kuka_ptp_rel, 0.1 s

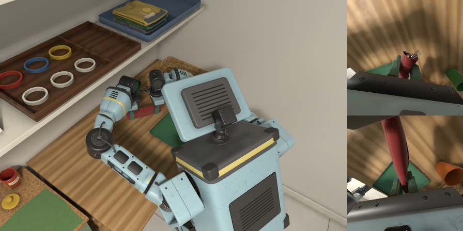R joints 132 0 -78 67 93 -104 -8, 546 41 956, -1 1 -100, 97 -23 -1, 14. L joints 141 31 -93 83 103 -97 130, 578 169 955, 0 0 -100, 98 -22 0, 24. Torso joints 300. Base. Camera -186 488 1867, 53 -41 -74, -55 -83 7

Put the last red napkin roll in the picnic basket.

R: PTP_REL {A1 -0.12, A2 0.50, A3 0.08, A4 0.42, A5 0.04, A6 0.06, A7 -0.07}
R: GRIP(11.6)
L: PTP_REL {A1 0.02, A2 -0.52, A3 -0.05, A4 -0.38, A5 -0.01, A6 -0.09, A7 0.12}
L: GRIP(21.9)
SET_base({forward 1.0, left -1.3, turn_left -0.26})
